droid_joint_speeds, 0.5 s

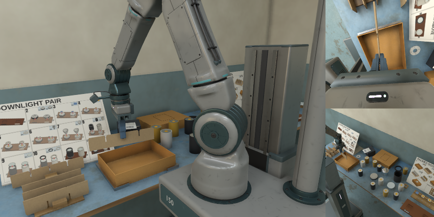R joints 62 16 -14 126 7 40 -69, 166 -370 155, 1 1 -100, -19 -98 -1, 2. Torso joints 519. Base. Camera 468 363 469, -53 -80 -27, -83 56 -3

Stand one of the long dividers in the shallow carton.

[0.12, -0.13, -0.09, 0.13, -0.03, 0.00, -0.13, 1.00, 0.000, 0.000, 0.000, 0.000]
